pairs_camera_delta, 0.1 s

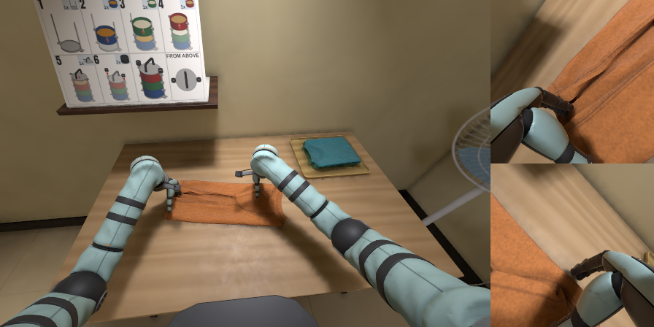R 44 89 713, -1 85 53, 2 -53 85, 81, tips 13 -8 104, 18 84 106, 4 86 106. L -259 135 676, -2 89 46, -2 46 -89, 81, tips 13 8 104, 17 -85 106, 3 -86 106. Base. Head -5 42. Camera 1404, 1 -68 -74

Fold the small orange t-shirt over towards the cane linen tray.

R: position x=+0 y=-2 z=+1 rotation rx=+3.2 ry=+0.1 rz=+0.0 thumb thumb_x=+0 thumb_y=-2 thumb_z=+0 index index_x=+0 index_y=+5 index_z=-1 middle middle_x=+0 middle_y=+4 middle_z=-2 | L: position x=+0 y=-2 z=+1 rotation rx=+3.8 ry=+0.1 rz=+0.0 thumb thumb_x=+0 thumb_y=+2 thumb_z=+0 index index_x=+0 index_y=-4 index_z=-2 middle middle_x=-1 middle_y=-4 middle_z=-1 | base forward=+0 left=+0 turn_left=+0.0
